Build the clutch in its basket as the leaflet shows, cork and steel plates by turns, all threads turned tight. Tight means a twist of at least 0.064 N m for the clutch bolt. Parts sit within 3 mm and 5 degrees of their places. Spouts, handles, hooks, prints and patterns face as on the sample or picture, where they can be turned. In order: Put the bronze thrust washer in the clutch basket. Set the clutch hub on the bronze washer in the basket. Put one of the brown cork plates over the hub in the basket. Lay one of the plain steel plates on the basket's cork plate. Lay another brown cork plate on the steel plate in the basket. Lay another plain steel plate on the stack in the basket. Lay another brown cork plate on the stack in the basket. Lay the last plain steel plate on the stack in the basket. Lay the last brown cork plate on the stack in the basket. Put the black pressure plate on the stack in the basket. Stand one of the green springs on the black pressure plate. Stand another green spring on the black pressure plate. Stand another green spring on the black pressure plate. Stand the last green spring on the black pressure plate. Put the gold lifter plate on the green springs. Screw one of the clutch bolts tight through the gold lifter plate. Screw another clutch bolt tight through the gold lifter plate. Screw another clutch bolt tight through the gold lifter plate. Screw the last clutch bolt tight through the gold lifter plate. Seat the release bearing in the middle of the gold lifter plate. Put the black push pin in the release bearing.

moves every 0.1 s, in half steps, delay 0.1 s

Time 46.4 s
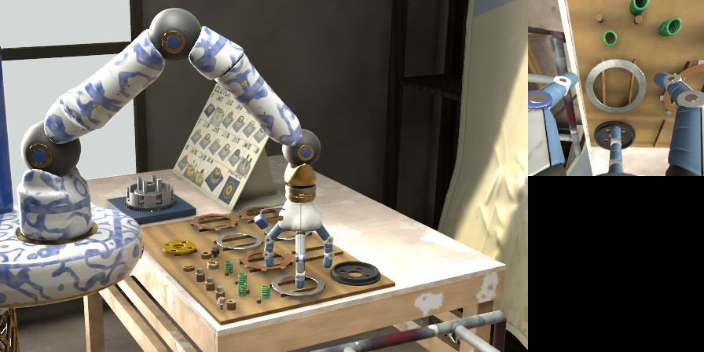C517 R520668634500600501501499600119t500432647i558534647m441534647e461549624

hold
hold
R498508501
R498516501
R498526501
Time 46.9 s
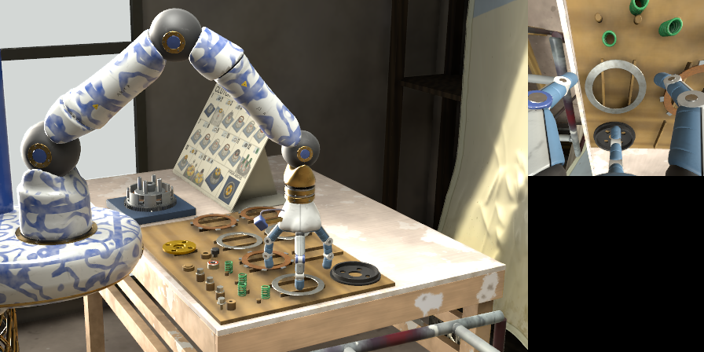C517 R520669634500600500501500600119t500432647i558534647m441534647e461549624

R498532501
R500528500
R500520500
R499510498
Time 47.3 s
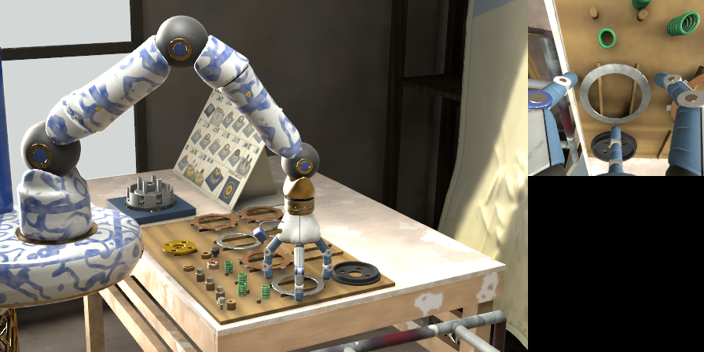C517 R519675634500600501501499600119t500432647i558534647m441534647e464552624

hold
R500502500i501500500
Rt500503500i498498500m502499500
Rt500505500i496497500m504498500
hold
Rt500504500i495497500m504498500
Ri495497500m504498500
